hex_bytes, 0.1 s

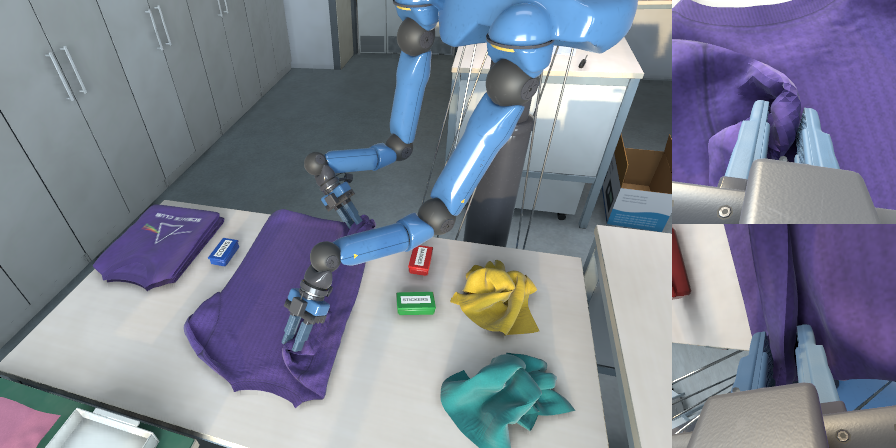R -14 884 1098, 49 70 -52, -71 67 23, 22. L -176 881 646, -42 75 -52, -77 1 64, 25. Base. Camera 1713, -5 63 78, 100 8 0

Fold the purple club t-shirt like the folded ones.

81383F7CA7E67FF7F5C278178508187F880B7FABCE800800800
